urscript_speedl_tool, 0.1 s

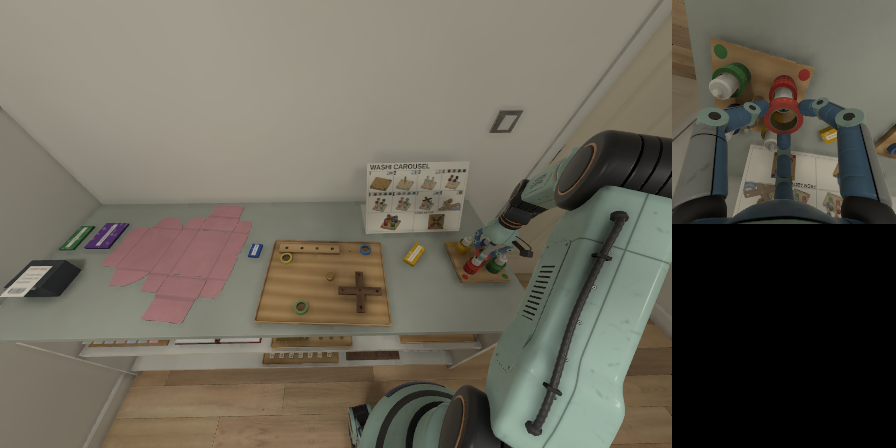R 507 633 445, 0 100 0, -97 0 24, 39, tips 0 -28 146, 23 14 146, -24 14 146. Base. Head -8 48. Camera 766, 0 74 67, 100 0 0

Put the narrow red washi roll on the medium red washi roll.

speedl(in_tool([0.001, 0.003, 0.054, 0.00, 0.00, 0.00]), a=5)
rq_move(211)
set_thumb([0.000, 0.000, 0.000])
set_index([0.000, 0.000, 0.000])
set_middle([0.000, 0.000, 0.000])
set_base([0.000, 0.000, 0.00])
set_head([0.00, 0.00])
